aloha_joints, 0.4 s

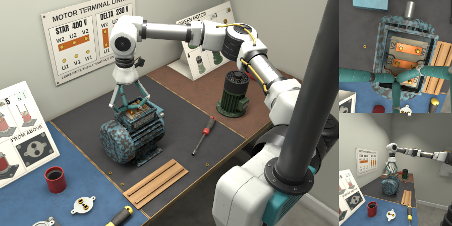R joints 100 29 -93 77 -84 92 66, 598 -73 186, 0 0 -100, -96 29 0, 5, tips 0 -8 166, 7 4 167, -8 6 168. Torso joints 332. Base. Camera -134 443 947, 54 -54 -65, -67 -74 5
[1.748, 0.498, -1.615, 1.345, -1.468, 1.614, 1.144, 0.03, 0.000, -0.008, 0.166, 0.007, 0.004, 0.167, -0.008, 0.006, 0.168, 0.332, 0.000, 0.000, 0.000]

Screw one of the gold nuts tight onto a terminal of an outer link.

[1.776, 0.494, -1.662, 1.342, -1.440, 1.584, 2.226, 0.00, 0.000, -0.003, 0.163, -0.001, -0.001, 0.162, 0.001, 0.000, 0.162, 0.331, 0.000, 0.000, 0.000]
